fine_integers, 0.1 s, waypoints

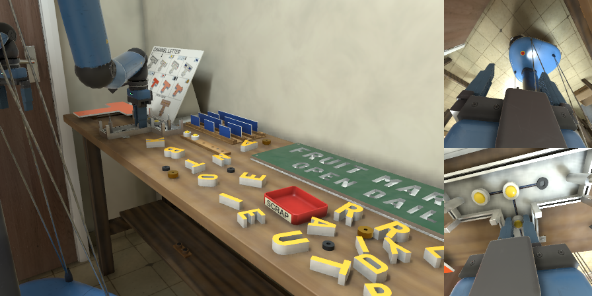R 468 -86 22, 0 0 -100, -50 -87 0, 24. L 229 231 106, 0 0 -100, 10 -100 0, 94. Base. Camera -595 -892 360, 86 40 -32, 41 -91 -1
46755,-8597,2223,-30346,8081,22,2363,22915,23070,10641,-31369,-1504,43,9400,0,0,0

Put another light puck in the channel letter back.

46755,-8595,2032,-30396,8088,-41,0,22911,23105,10661,-31369,-1504,44,9400,-7,-5,-4
